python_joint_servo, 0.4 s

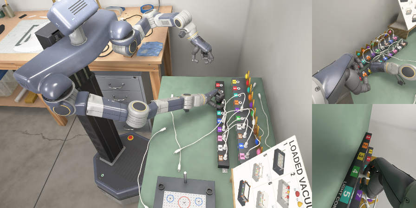R joints -33 69 -100 28 -24 -11 46, 593 329 47, 87 19 -45, -18 98 5, 0, tips 16 35 106, 19 56 108, 7 45 62, -10 43 56, -22 42 51. L joints 91 87 -69 110 87 -72 35, 441 350 258, 5 -26 -97, -98 -17 0, 17, tips 17 -25 107, 17 -69 107, 7 -44 74, -10 -40 66, -21 -39 59. Torso joints 553. Base. Camera 792 -530 1032, -41 53 -74, 85 51 -11
right.servo_j([-0.568, 1.200, -1.754, 0.480, -0.414, -0.193, 0.801])
right.gripper.move(0.000)
right.move_thumb(0.016, 0.035, 0.106)
right.move_index(0.019, 0.056, 0.108)
right.move_middle(0.007, 0.045, 0.062)
right.move_ring(-0.010, 0.043, 0.056)
right.move_little(-0.022, 0.042, 0.051)
left.servo_j([1.584, 1.519, -1.202, 1.925, 1.525, -1.253, 0.604])
left.gripper.move(0.017)
left.move_thumb(0.017, -0.025, 0.107)
left.move_index(0.017, -0.069, 0.107)
left.move_middle(0.007, -0.044, 0.074)
left.move_ring(-0.010, -0.040, 0.066)
left.move_little(-0.021, -0.039, 0.059)
torso.move(0.553)
base.move(0.000, 0.000, 0.000)

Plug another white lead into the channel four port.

right.servo_j([-0.572, 1.199, -1.754, 0.477, -0.414, -0.191, 0.801])
right.move_thumb(0.018, 0.045, 0.101)
right.move_index(0.021, 0.046, 0.102)
right.move_ring(-0.010, 0.044, 0.055)
left.servo_j([1.586, 1.519, -1.201, 1.927, 1.525, -1.254, 0.605])
left.move_thumb(0.017, -0.024, 0.106)
left.move_index(0.018, -0.070, 0.107)
left.move_little(-0.021, -0.039, 0.060)
